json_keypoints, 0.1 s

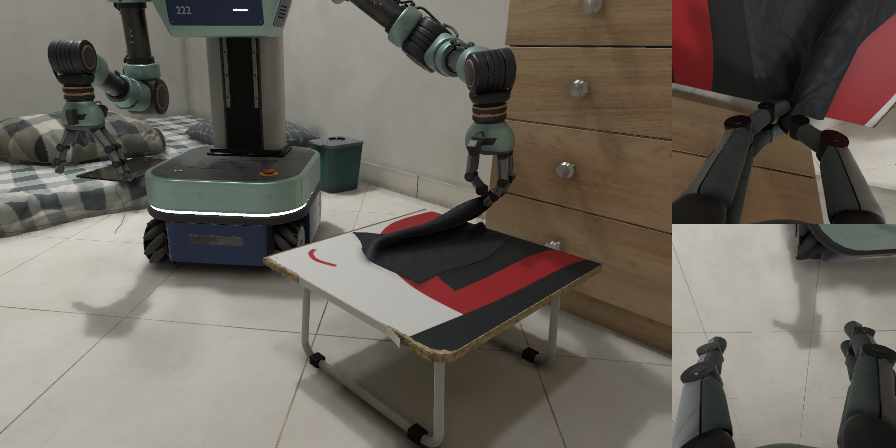R 328 -238 297, 0 0 -100, 0 100 0, 126, tips 0 -75 146, 12 74 147, -12 74 147. L 398 614 285, -8 12 -99, -55 -83 -5, 0, tips 0 4 145, 12 -1 147, -12 -1 146. Camera 1352 424 559, -94 -10 -34, -11 99 0
{"right": {"points": [328.0, -237.6, 417.4, 328.4, -310.8, 297.5, 328.4, -164.7, 297.4], "thumb": [0.0, -74.9, 145.6], "index": [11.5, 73.6, 146.7], "middle": [-11.5, 73.6, 146.7]}, "left": {"points": [407.6, 600.1, 403.9, 392.1, 605.7, 284.6, 403.1, 622.3, 285.6], "thumb": [0.0, 3.7, 145.4], "index": [11.5, -1.2, 147.3], "middle": [-11.5, -1.1, 145.9]}}

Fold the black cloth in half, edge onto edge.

{"right": {"points": [327.7, -237.7, 417.5, 328.2, -310.8, 297.5, 328.2, -164.7, 297.5]}, "left": {"points": [416.4, 615.4, 383.7, 401.1, 617.7, 264.3, 412.2, 634.4, 264.9], "thumb": [0.0, -21.3, 129.6], "index": [11.5, 19.6, 135.4], "middle": [-11.5, 17.5, 135.5]}}
